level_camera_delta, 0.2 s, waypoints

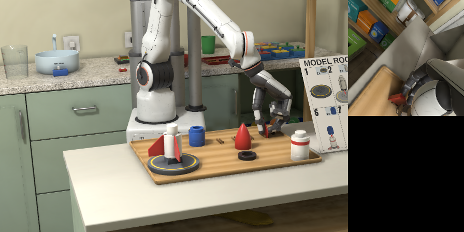R 289 570 1794, -14 97 -22, 96 19 22, 10, tips 22 47 177, 32 89 177, 7 69 171, -14 57 94, -30 55 84. Base. Camera 602, -1 28 96, 100 3 0

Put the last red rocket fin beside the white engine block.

R499503500500500501490t499506499i500500500m500495497r500500500l500500500 B500500500
